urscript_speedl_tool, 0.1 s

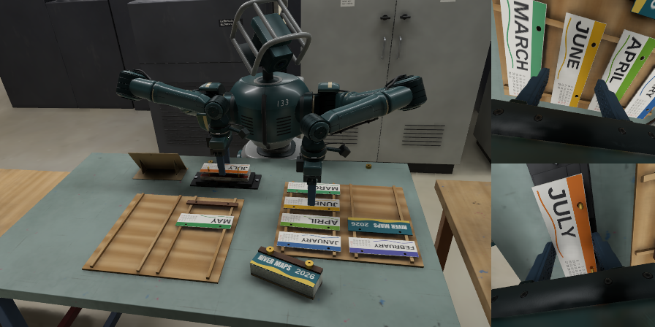R -116 639 1066, 1 100 0, -19 0 -98, 55. L 145 641 890, -1 100 0, -18 0 -98, 70. Base. Camera 696, -4 51 86, 100 7 0

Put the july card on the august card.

speedl(in_tool([0.000, 0.000, 0.022, 0.00, 0.00, 0.00]), a=5) # right
rq_move(141) # right
speedl(in_tool([0.000, 0.000, 0.000, 0.00, 0.00, 0.00]), a=5) # left
rq_move(93) # left
set_base([0.000, 0.000, 0.00])
